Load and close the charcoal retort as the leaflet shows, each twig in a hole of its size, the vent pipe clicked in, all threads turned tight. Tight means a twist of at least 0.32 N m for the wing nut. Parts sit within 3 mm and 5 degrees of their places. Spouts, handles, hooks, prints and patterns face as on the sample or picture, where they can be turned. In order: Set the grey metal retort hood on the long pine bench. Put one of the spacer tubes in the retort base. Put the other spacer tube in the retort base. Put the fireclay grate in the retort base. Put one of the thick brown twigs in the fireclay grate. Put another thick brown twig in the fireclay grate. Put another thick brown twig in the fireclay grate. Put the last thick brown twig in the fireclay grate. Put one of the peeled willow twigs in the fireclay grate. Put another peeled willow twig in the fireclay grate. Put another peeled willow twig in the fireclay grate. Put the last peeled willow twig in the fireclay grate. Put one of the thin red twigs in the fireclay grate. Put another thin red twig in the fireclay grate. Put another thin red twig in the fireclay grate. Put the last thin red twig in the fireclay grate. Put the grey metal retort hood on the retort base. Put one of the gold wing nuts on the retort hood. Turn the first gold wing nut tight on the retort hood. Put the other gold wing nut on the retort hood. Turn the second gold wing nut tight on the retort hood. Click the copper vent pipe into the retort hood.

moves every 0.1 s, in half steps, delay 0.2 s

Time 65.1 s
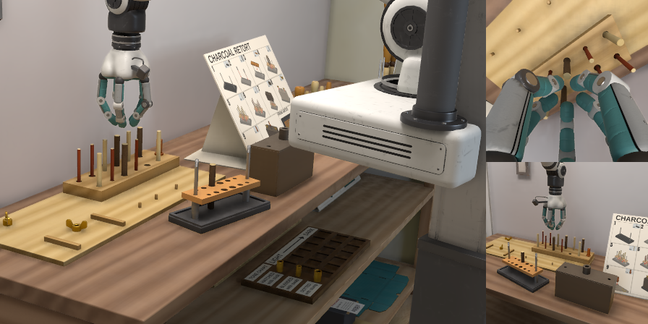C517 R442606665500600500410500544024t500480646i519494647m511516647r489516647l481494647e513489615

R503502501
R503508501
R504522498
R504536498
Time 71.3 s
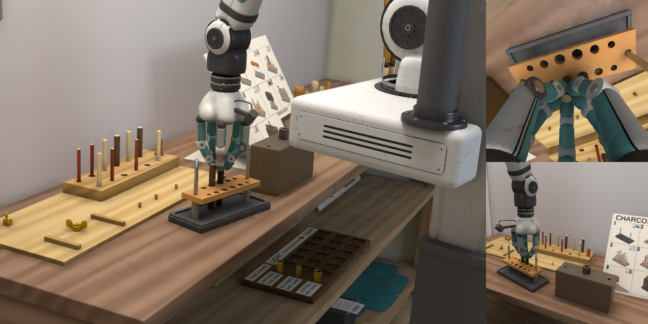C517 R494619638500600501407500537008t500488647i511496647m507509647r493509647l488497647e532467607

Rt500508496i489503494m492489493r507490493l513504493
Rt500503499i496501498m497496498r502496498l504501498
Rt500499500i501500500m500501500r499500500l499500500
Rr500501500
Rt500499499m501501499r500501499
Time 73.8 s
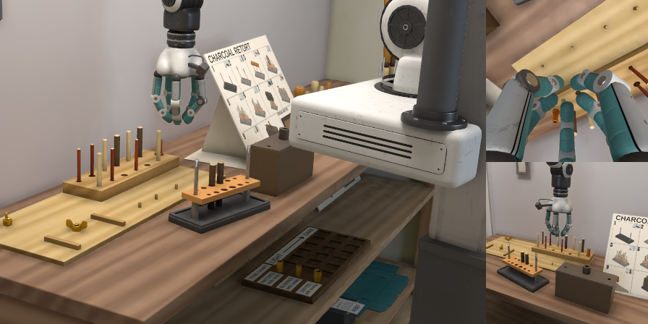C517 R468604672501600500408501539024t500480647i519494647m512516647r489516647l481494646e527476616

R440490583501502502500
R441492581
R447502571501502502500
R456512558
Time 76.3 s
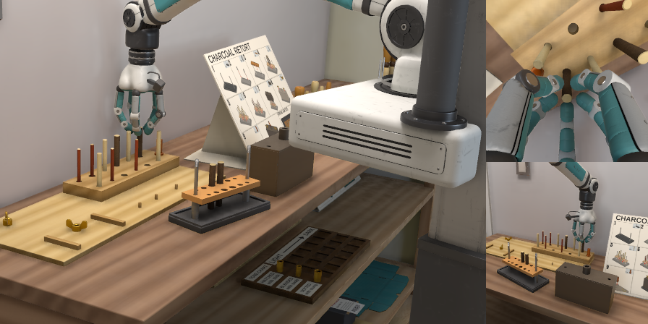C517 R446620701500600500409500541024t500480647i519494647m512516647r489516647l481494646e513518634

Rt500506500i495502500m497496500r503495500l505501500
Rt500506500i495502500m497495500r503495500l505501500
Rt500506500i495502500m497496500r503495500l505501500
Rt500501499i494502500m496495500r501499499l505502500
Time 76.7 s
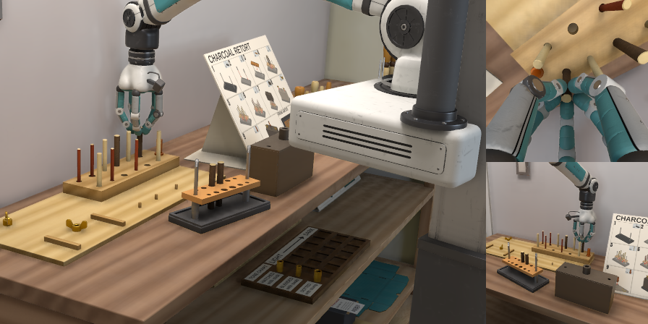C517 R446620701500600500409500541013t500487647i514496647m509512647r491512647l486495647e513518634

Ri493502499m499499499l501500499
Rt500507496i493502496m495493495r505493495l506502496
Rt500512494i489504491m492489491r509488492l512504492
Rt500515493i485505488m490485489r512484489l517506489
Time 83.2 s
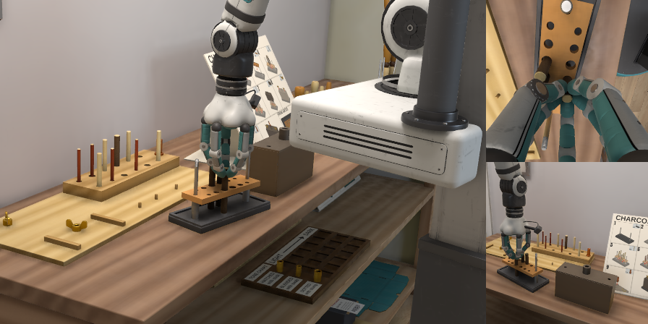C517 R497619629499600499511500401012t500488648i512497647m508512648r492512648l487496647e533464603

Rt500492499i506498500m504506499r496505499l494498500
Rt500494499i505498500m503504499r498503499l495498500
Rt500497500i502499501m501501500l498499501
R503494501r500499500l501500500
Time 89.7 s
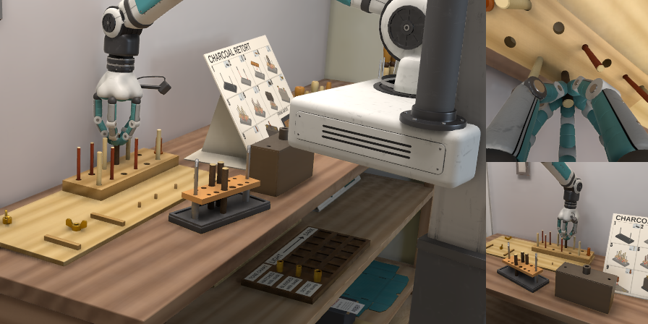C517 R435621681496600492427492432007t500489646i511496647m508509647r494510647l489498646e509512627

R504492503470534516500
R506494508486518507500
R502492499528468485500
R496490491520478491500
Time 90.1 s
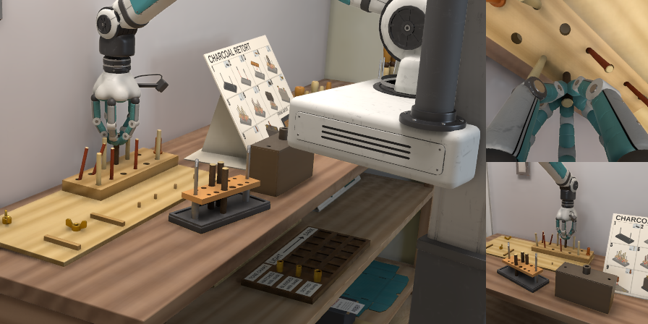C517 R435621681498600496430496429007t500489646i511496647m507509647r494509647l489497646e508511626

R502490499475528514500
R508494507477524513500
R505494502522474490500
R497490493525472488500
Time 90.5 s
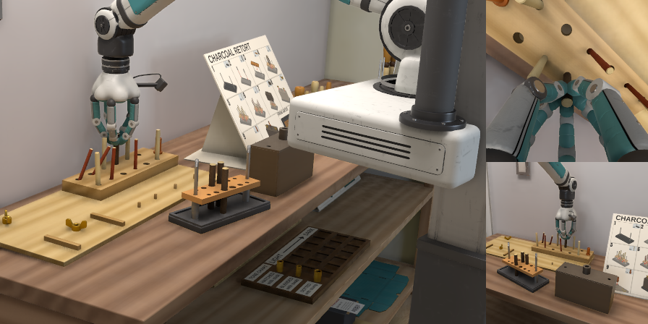C517 R435621680499600498431498428007t500489646i511496647m507509646r494509647l490497646e508511626

R498488496484520508500
R507492506473530513500
R505494502511486495500
R499492494529466486500
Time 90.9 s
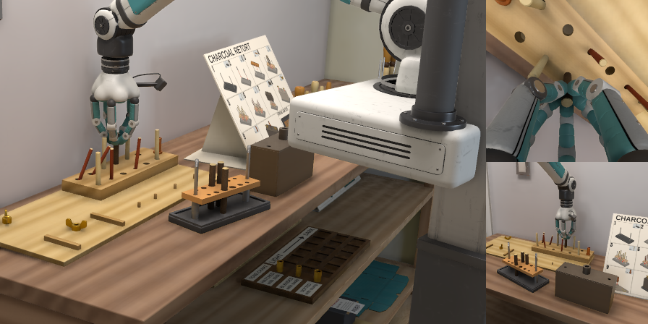C517 R435621680500600499433500426007t500489646i511497647m507509646r494509647l490497646e507511625

R500490496493508503500
R506492504469536514500r518476478l528510477
R505494506502498499500
R500492496533464485500
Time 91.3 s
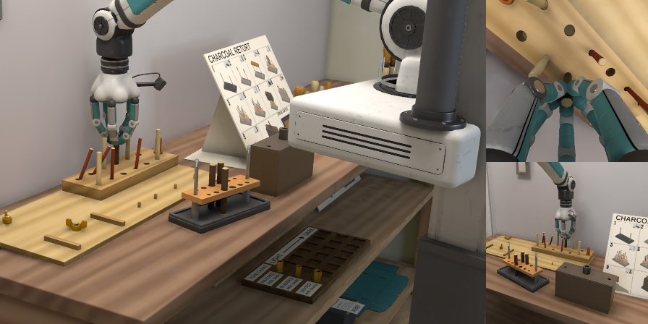C517 R435621680501600501435501424007t500489646i511497647m507509646r493509647l490497646e507510625

R497490493504496500500
R504492503468536517500
R508494507493508503500
R502492499532464483500
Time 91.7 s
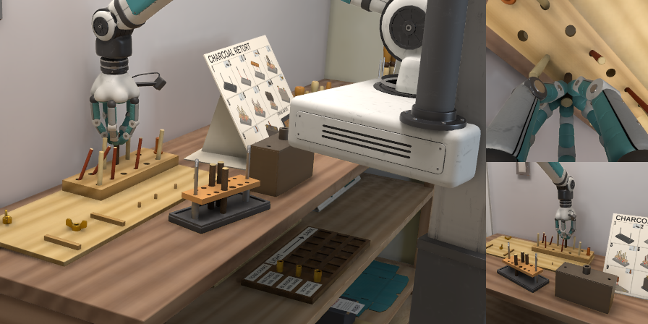C517 R435621680501600503436503423007t500489646i511497647m507509646r493509647l490497646e507510624

R496488491511486495500
R502490499470534516500
R508494507484518508500
R504494498528468485500
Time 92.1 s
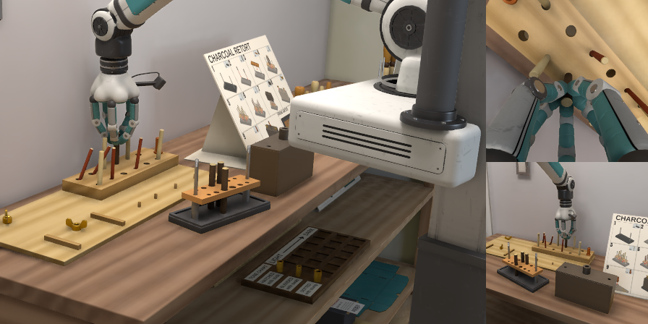C517 R435620680500600501434501425007t500489646i511497647m507509646r493509647l490497646e508511626

R497490493520478491500t501520486i470510475m480476476r517475477l528508478
R502490499475528514500
R508494507477524513500
R504494500522476490500
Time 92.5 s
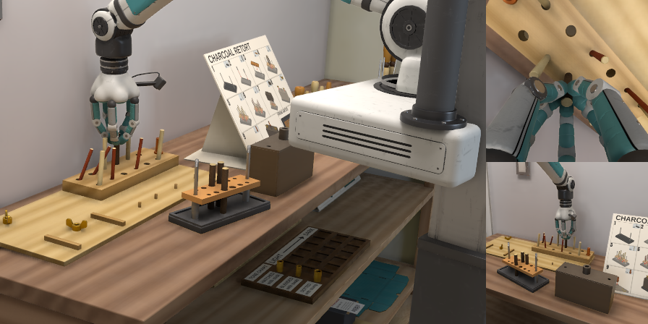C517 R435620680503600506439506421007t500489646i511497647m507509646r493509647l490497646e506510623

R497490493525472488500
R500490496484518508500
R507492506473530513500
R505494502511486495500
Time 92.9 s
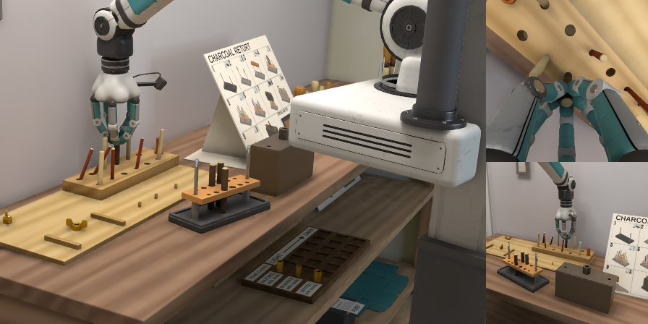C517 R435620681502600506439506421007t500488646i511497647m506509646r493509647l490496646e506509623

R497490495529468486500
R500490496495508503500
R507492506469536514500
R507494506502498499500
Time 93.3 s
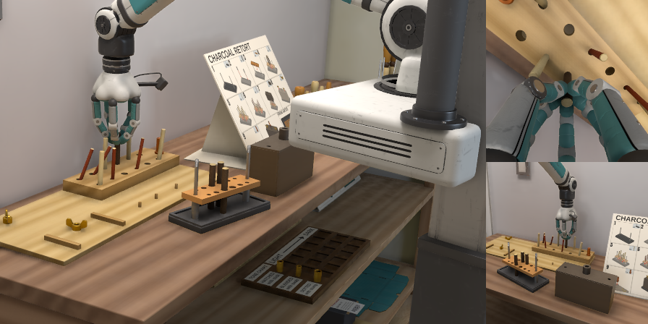C517 R435620681503600506440506421007t500489646i511497647m506509646r493508647l490496646e506509623

R500492496533464485500
R497490493504496498500
R504492503467536515500t501521486i469508475m482476476r519477478l528511477
R505494506491508504500
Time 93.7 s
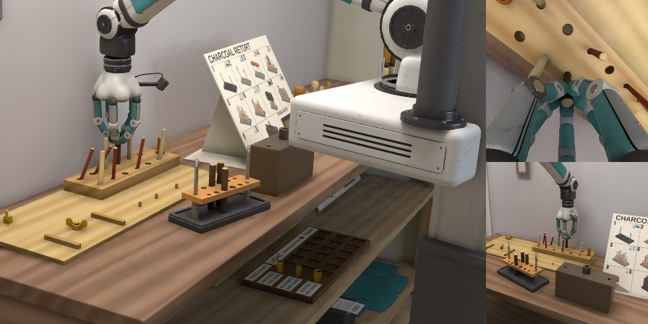C517 R436620681503600506439507421007t500488646i511497647m506509646r493508647l490496646e506509623

R501492497531464486500
R498490492513488494500
R504490500470536516500
R507494506484518508500
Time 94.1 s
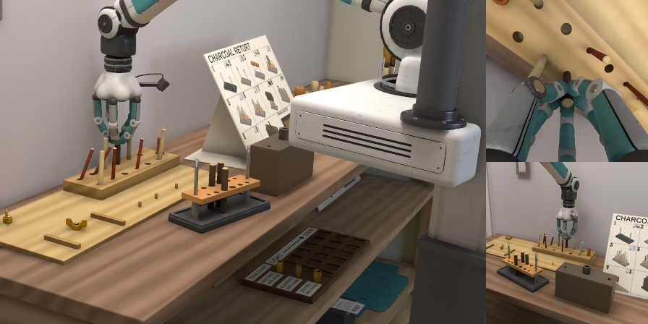C517 R435620681503600507440507420007t500488646i511497647m506509646r493508647l490496646e507510623

R502492499528466485500t501521486l528508478
R496490491520476491500
R502490499475528514500
R507494506476526511500t501521486m482476477l528510478
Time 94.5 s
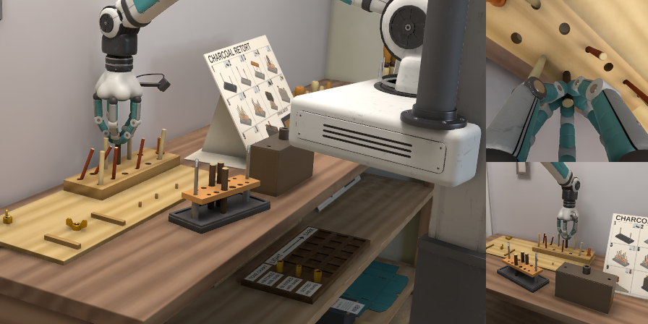C517 R436620681502600504438505422007t500489646i511497647m507509646r494509647l490496646e507510624

R504494500522476490500
R496490491533462485500
R497488495504496498500
R504492503484518508500
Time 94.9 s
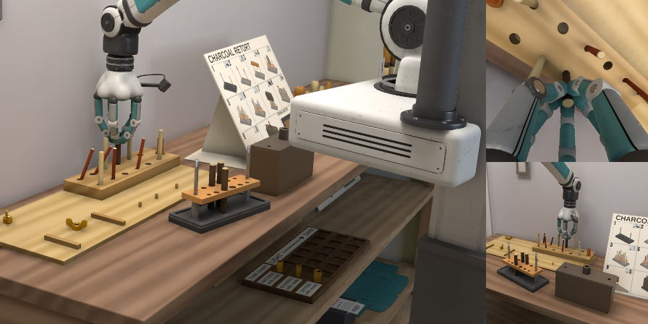C517 R436621682501600503436503423007t500489646i511497647m507509646r494509647l490497646e507510624

R506492504487514506500
hold
R502492499
hold
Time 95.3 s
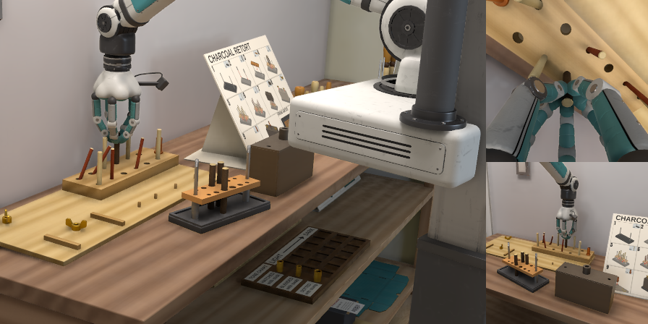C517 R436620681500600501434501425007t500489646i511497647m507509646r493509647l490497646e507510625

Rt501521485i469509474
hold
hold
Rt501521486
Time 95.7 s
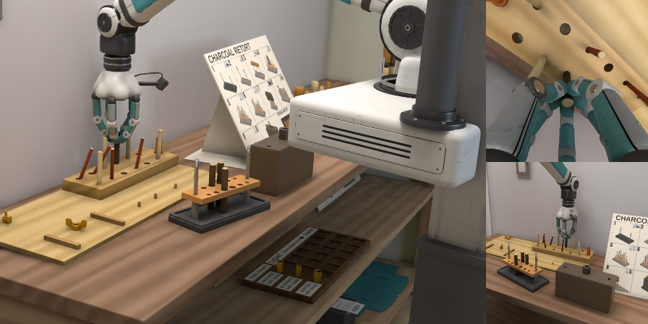C517 R435620681500600501434501425007t500489646i511497647m507509646r493509647l490497646e507510625

Rt501521486
Rt501521486
Rt501521486
Rt501521485
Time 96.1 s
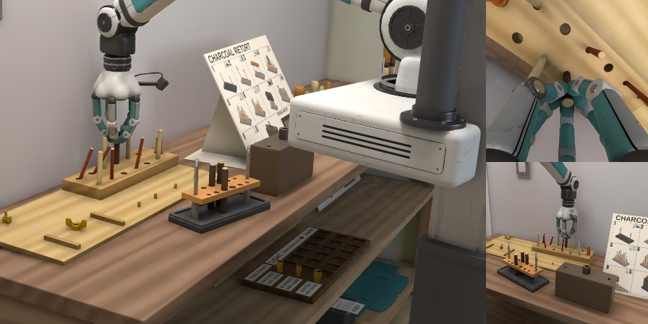C517 R435620681500600501434501425007t500489646i511497647m507509646r493509647l490497646e507510625

Rt501521485
Rt501521485l528510477
Rt501521486
Rt501521486
Rt501521486
Rt501521486
Rt501521486l527510478
Rt501521486i468509474
Rt501521486
Rt501521486
Rt501521486
Rt502521486
Rt502521486
Rt502521486
Rt502521486m482477478
Rt502521486
Rt502521486r519477478
Rt502521486
Rt502521486
Rt502521486
Rt502521486
Rt502521486
R504492500495504503500t502521486l527511478
R505492502483520510500t502521485
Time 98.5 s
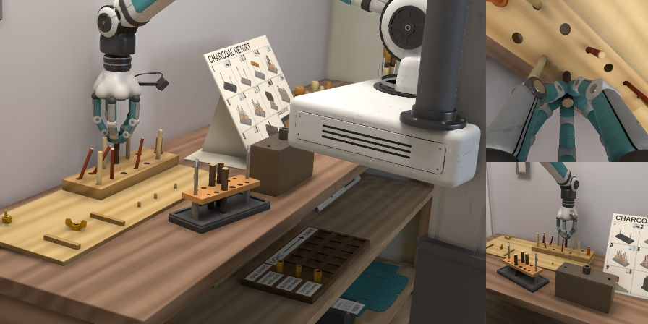C517 R435620681500600501434501425007t500489646i511497647m507509646r494509647l490497646e507510625

R505494502484520508500t502521486i468509473
R504494498515482491500t502521486m481477477l527509478
R498492492536458483500t502520486
R498490496504496500500t502520486
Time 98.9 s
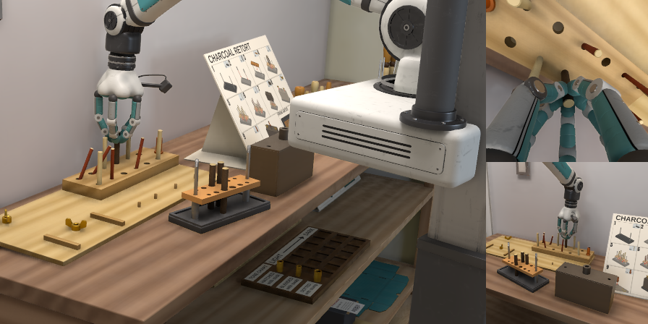C517 R436620681496600493427492432007t500489646i511496647m508509646r494510647l490498646e509511627

R504492505467536515500t502521486l527511478
R506492508493508503500t502521486l527510478
R501492497533462485500t502520486
R498490492513486494500t502520486
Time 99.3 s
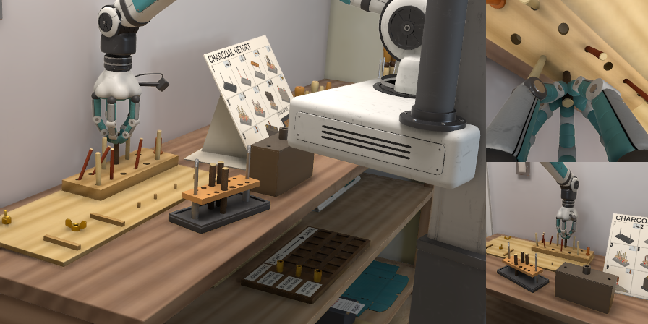C517 R435620681498600495429495430007t500489646i511497647m507509646r494509647l490498646e508511626

R504492500469534514500t502521486
R506494508484518508500t502521485
R502494499529468486500t502520486
R496490491520478491500t502520486l527508479
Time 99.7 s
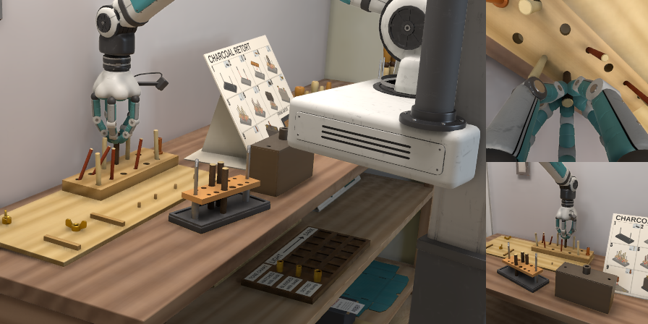C517 R435620681498600496430496429007t500489646i511497647m507509646r494509647l490498646e508511626

R502488499475528514500t502520486l527510479
R508492507477524513500t502521486
R505494502522474490500t502520486l527509479
R497492493525470486500t502520486i468510473
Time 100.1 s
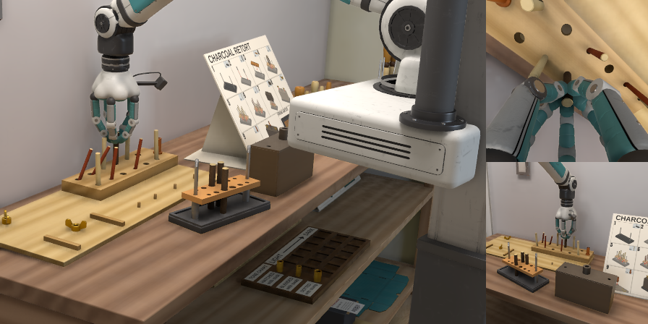C517 R435620680499600498431497428007t500489646i511497647m507509646r494509647l490497646e508511626

R500490496484520508500t502520486i468509473
R507492506474532514500t502521486m482477478
R506494504511486495500t502520486
R499492494528466485500t502520486
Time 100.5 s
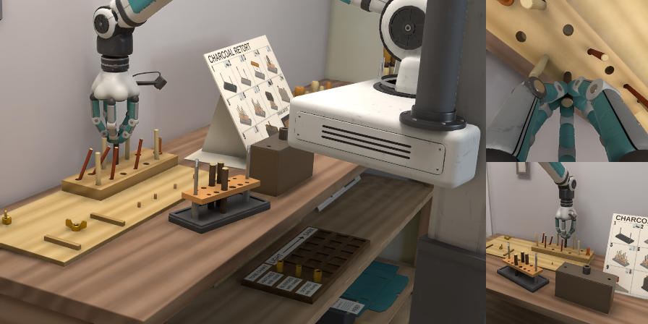C517 R435620680500600499433499426007t500489646i511497647m507509646r494509647l490497646e508510625

R498490496495508503500t502520486
R504492505470534516500t502520486
R506494504502496499500t502520486
R500492496532464483500t502520486i468510472
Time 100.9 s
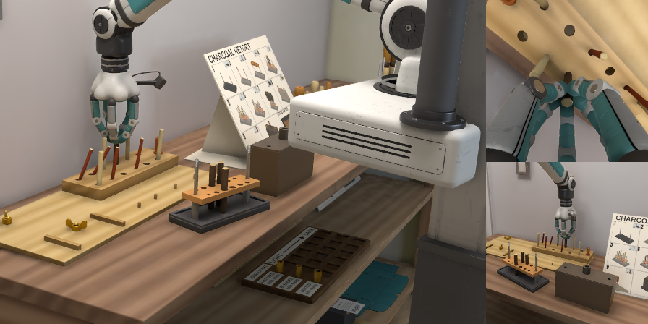C517 R435620680501600501434502424007t500489646i511497647m507510646r494509647l490497646e507510624

R497490495504498498500t502520486r519476477
R505492502468536517500t502520486i468509473
R507494506493508503500t502520486
R501492497532464483500t502520486i468509472
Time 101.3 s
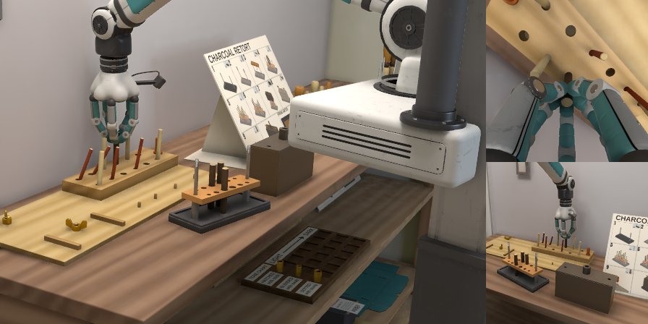C517 R435620680502600503436504423007t500489646i511497647m507510646r493509647l490497646e507510624

R497490493511486495500t502520487i468509473
R503492501470534516500t502520487
R508494507484518508500t502520486
R504492498529468486500t502520486i468509472m481477478
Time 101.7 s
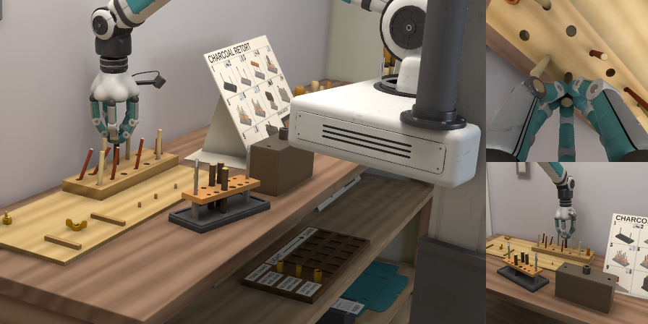C517 R435620680502600504438505422007t500489646i511497647m507510646r493509647l490497646e507509623

R496488491520478491500t502520486
R501490497475528512500t502520487
R506494508476526511500t502520486
R505494502522476490500t502520486
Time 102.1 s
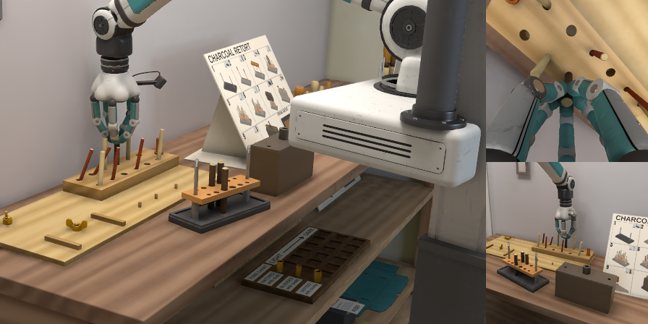C517 R435620680503600506439506421007t500489646i511497646m506510646r493509647l490497646e506509623

R498490492525470488500t502520486
R500490496484518508500t502520486
R505494506473532513500t502520487l526511479
R504494505511486495500t502520486
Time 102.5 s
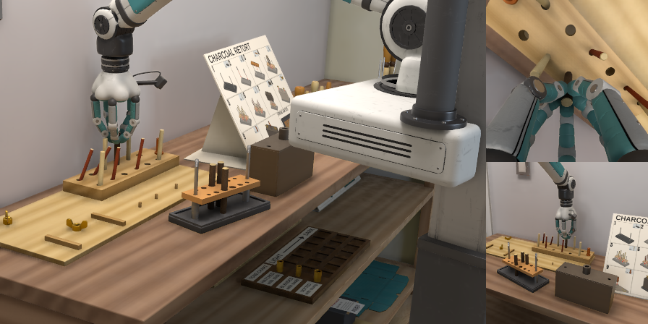C517 R435620681503600506439507421007t500489646i511497646m506509646r493509647l490496646e506509623

R499490494529466486500t502520486l527509479
R500490496493508503500t502520486m481477477
R506494504469536514500t502520486
R507494506502498499500t502520486
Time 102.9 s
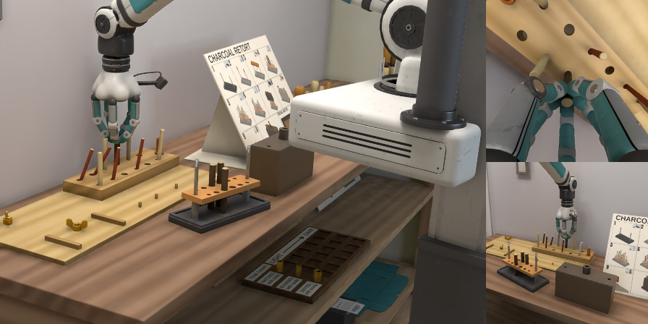C517 R435620681503600506440507421007t500489646i511497646m506510646r493509647l490497646e506509623

R500490496533464485500t503520487
R497490493504496498500t503520487
R504492503468536517500t503520486l526511479
R507494506493508503500t503520486m482477478
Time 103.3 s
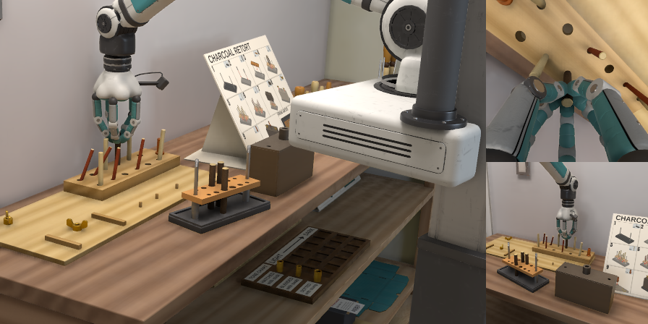C517 R436620681503600506439507421007t500489646i511497646m506509646r493509647l490496646e507509623

R503492496532464483500t503520487l527509479
R497490493511486495500t503520487m481477477
R503492501470534516500t503520487
R508494507484518508500t503520486
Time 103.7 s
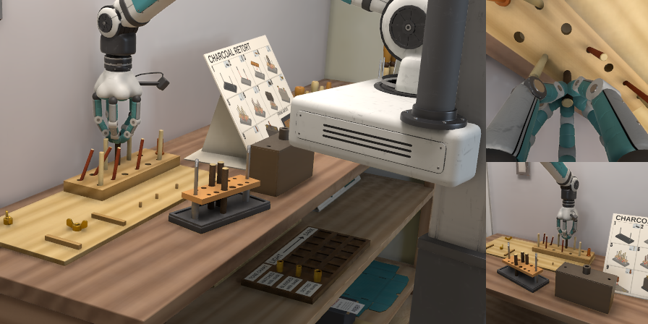C517 R436620681503600506439506421007t500489646i511497646m507510646r493509647l490497646e507509623

R504494498528468485500t503520486
R497490493520478491500t503520486
R502490499475528514500t503520486m481477478
R508492507477526513500t503520486
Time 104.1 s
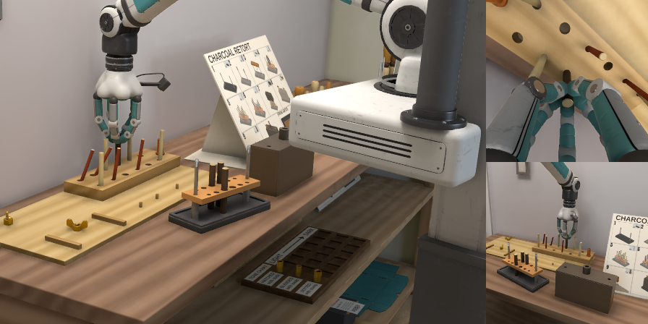C517 R436620681503600504438505422007t500489646i511497646m507509646r493509647l490497646e507510624

R504494500522476490500t503520487i467509472
R497490493525470486500t503519487
R500492496484518508500t503520487
R506494508466538518500t503520486i468509472
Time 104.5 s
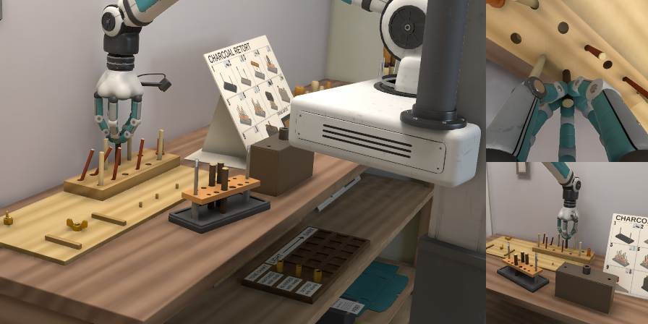C517 R436620682501600503436503423007t500489646i511497646m507510646r493509647l490497646e507509624

R505494506493508503500t503520487i467509472
R501490497516482492500t503520487i468510472m481477477
R498490492513484494500t503519487
Rt503520487
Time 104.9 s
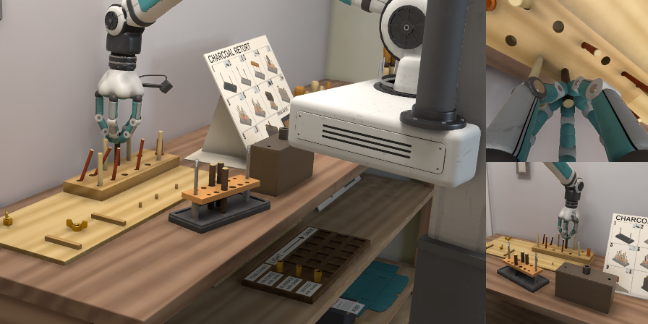C517 R436620682497600495429494430007t500489646i511497646m507510647r494510647l489498646e508511627

Rt503520487
Rt503520487
Rt503520486
Rt503520487
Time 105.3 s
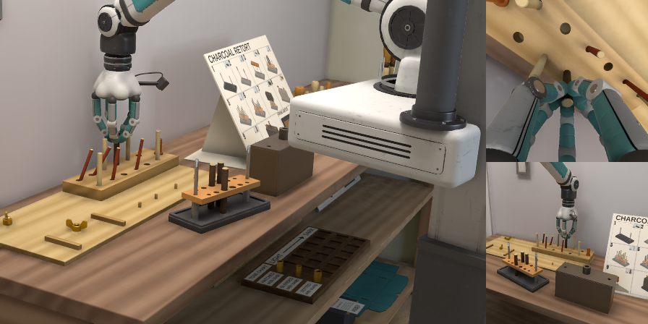C517 R435620681500600500434500425007t500489646i511497646m507510646r493509647l489497646e507510625

Rt503520486
Rt503520487
Rt503520486
Rt503520487
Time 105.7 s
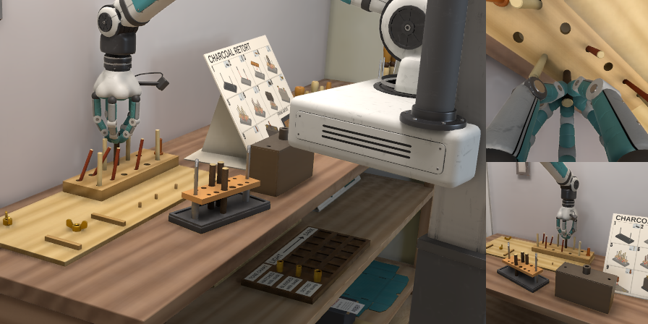C517 R435620681500600500434500425007t500489646i511497646m507510646r493509647l489497646e507510625

Rt503520486
Rt503520486r520476476
Rt503520486
Rt503520487
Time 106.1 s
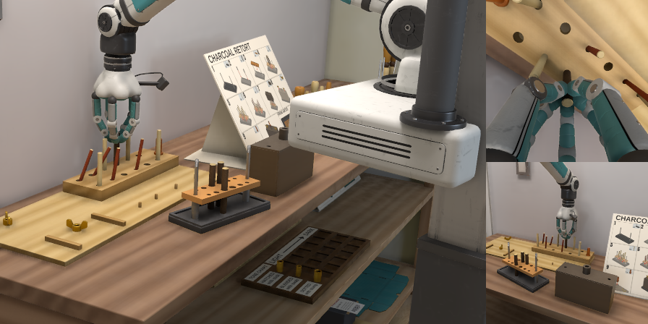C517 R435620681500600500434500425007t500489646i511497646m507510646r493509647l489497646e507510625

Rt503520487
Rt503520487
Rt503520487
Rt503520486
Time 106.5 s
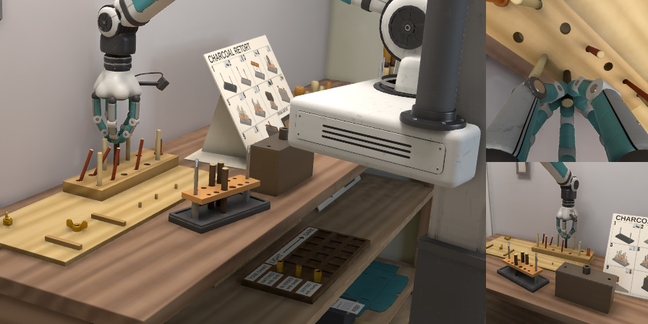C517 R435620681500600500434500425007t500489646i511497646m507510646r493509647l489497646e507510625

R503492501495506503500t503520486
R505492502482520508500t503520486m481476477
Rt503519487
R504492498520478491500t503519487
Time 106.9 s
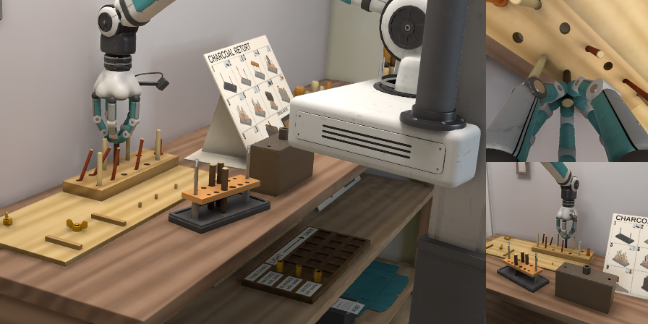C517 R435620681499600499433499426007t500489646i511497646m507510646r494509647l489497646e508510625

R499490494536460483500t503519487r519475476l527508479
R498490496500500500500t503519487
R504494505467536515500t503520487l526510479
R505494506496504502500t503520486m481477477
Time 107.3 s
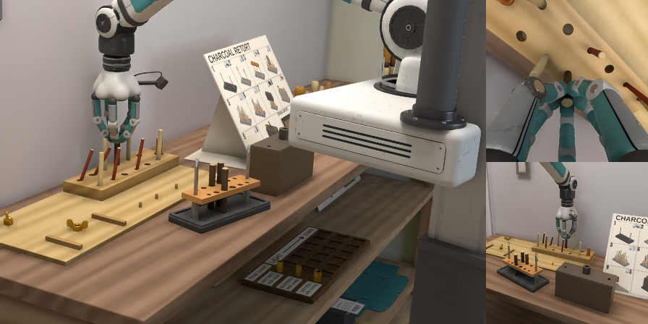C517 R435620680503600506439507421007t500489646i511497646m506509646r493509647l490496646e507510624

R501492497533464485500t503520487
R498488492507490497500t503519486l527509479
R504490500468536517500t503520487
R506494508489514505500t503520487i467509472m482477478
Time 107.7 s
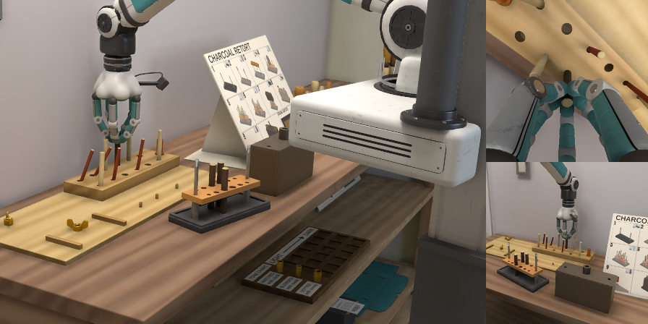C517 R436620681503600506439506421007t500489646i511497646m506509646r493509647l489497646e507509623

R502492499530464484500t503519487m481477477
R496490491516482492500t503519487
R502490499472532515500t503520486i468509472
R508494507480522509500t503520486l526510479
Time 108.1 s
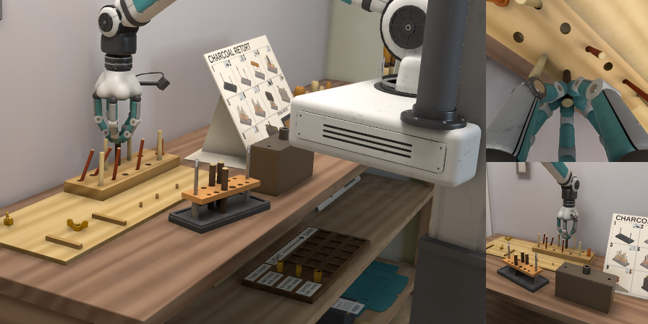C517 R436620681503600505438505421007t500489646i511497646m506509646r493509647l489496646e507509623

R504494500525470488500t503520487
R496490491524474489500t503519487
R501488497478524510500t503519487
R508492507475528512500t503520486
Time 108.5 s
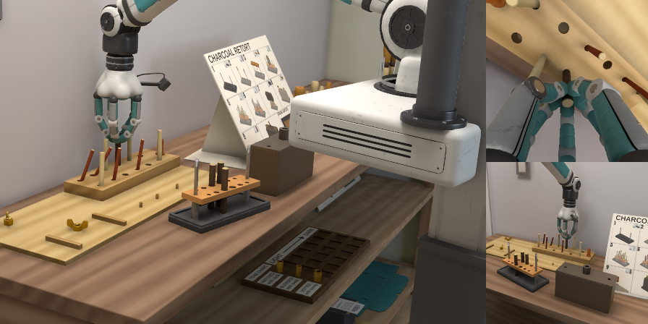C517 R435620681503600506440507421007t500489646i511497646m506509646r493509647l489496646e506509623

R505494502516480492500t503520487
R497490493529468486500t503519487i468510472
R498490496489512505500t503519487
R507492506471532514500t503520486
